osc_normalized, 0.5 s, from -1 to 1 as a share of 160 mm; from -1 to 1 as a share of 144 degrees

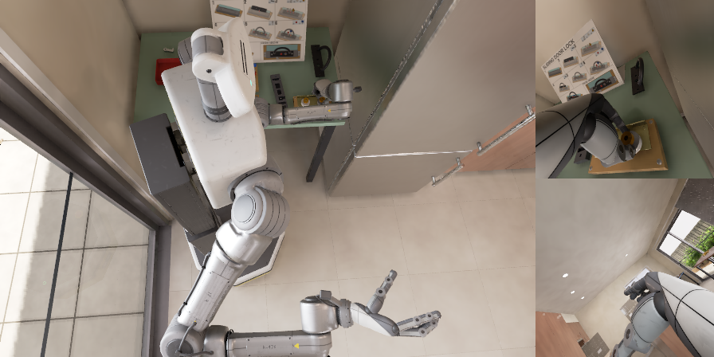R 312 -532 469, 96 24 13, 18 -91 37, 104, tips 9 -10 133, 25 112 135, 7 113 135, -11 113 131. L 557 258 56, 0 0 -100, 3 -100 0, 10, tips 15 -32 135, 16 -71 136, 6 -46 80, -11 -44 71. Base. Camera -22 -415 1263, 16 32 -93, 92 -39 2

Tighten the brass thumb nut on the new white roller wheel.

[0.000, 0.000, 0.000, 0.000, 0.000, 0.000, -1.00, 0.000, 0.000, 0.000, 0.000, 0.000, 0.000, 0.000, 0.000, 0.000, 0.000, 0.000, 0.000, 0.003, 0.000, 0.003, 0.001, -0.002, -0.164, 1.00, 0.013, -0.143, -0.038, 0.020, 0.103, -0.042, 0.001, 0.000, -0.028, 0.000, 0.000, -0.026, 0.000, 0.000, 0.000]
